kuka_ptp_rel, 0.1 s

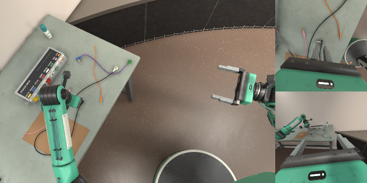R joints 40 28 -18 137 -121 62 8, 509 -67 246, 56 82 -7, 83 -56 5, 110. L joints 64 55 -37 79 73 -106 155, 659 497 76, 15 -13 -98, -63 -78 1, 17. Torso joints 457. Camera 340 288 959, 30 -8 -95, -29 -96 -1

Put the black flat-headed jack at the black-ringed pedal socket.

L: PTP_REL {A1 -0.23, A2 -0.28, A3 -0.34, A4 -0.13, A5 -0.42, A6 0.03, A7 0.04}
